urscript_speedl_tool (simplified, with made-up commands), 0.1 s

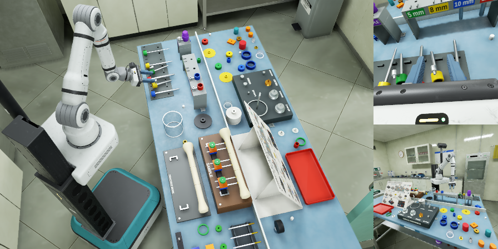R -261 1360 1252, 83 47 28, 25 13 -96, 41. Base. Camera 1466, -4 82 56, 100 5 0

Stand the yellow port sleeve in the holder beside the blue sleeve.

speedl(in_tool([-0.109, -0.021, 0.005, 0.26, 0.00, -0.53]), a=5)
rq_move(160)
set_base([0.000, 0.000, 0.00])
